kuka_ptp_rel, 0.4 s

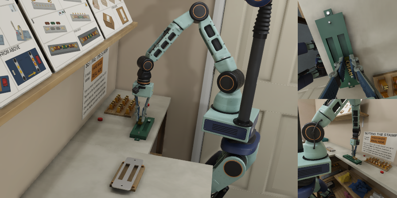R joints 10 32 36 119 -29 39 123, 420 147 878, -1 0 -100, 98 22 -1, 15. Torso joints 346. Base. Camera -293 1864 1665, 34 -87 -35, -91 -40 10

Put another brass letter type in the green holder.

PTP_REL {A1 -0.46, A2 0.59, A3 -0.66, A4 0.15, A5 -0.56, A6 -0.76, A7 0.38}
GRIP(11.2)
